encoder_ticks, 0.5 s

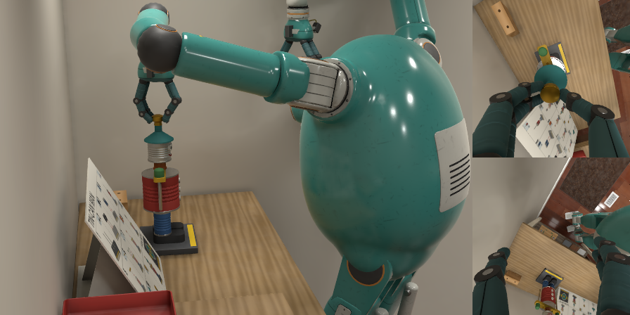R joints -25 145 58 117 -44 77 67, 308 -182 380, 0 -1 -100, -99 17 0, 126, tips 0 -75 146, 12 74 147, -12 74 147. L joints 99 77 -73 106 -73 94 -110, 428 263 329, 1 -1 -100, -95 -33 0, 21, tips 0 19 144, 12 -19 146, -12 -18 146. Torso joints 487. Base. Camera -818 1646 745, 57 -78 -27, -81 -59 -2
1759,3697,2711,3384,1543,2927,2807,126,0,-75,146,12,74,147,-12,74,147,3172,2924,1213,3252,1222,3115,800,21,0,19,144,12,-19,146,-12,-18,146,487,0,0,2048

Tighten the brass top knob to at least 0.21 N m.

1759,3697,2711,3384,1542,2927,2807,126,0,-75,146,12,74,147,-12,74,147,3160,2923,1230,3255,1215,3119,666,5,0,-2,135,12,-2,140,-12,0,140,487,0,0,2048
